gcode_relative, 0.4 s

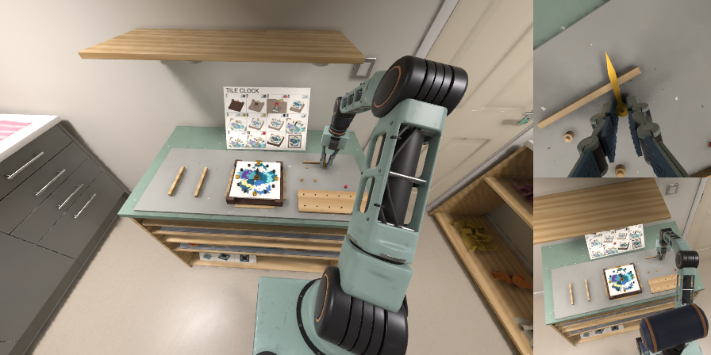R 601 -97 901, 0 0 -100, -25 -97 0, 14. Base. Camera -3 140 1491, 65 4 -76, 6 -100 0

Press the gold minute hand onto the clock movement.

G91 G1 X-4.3 Y11.0 Z20.3 A0.0 B0.0 C0.3 S7.9
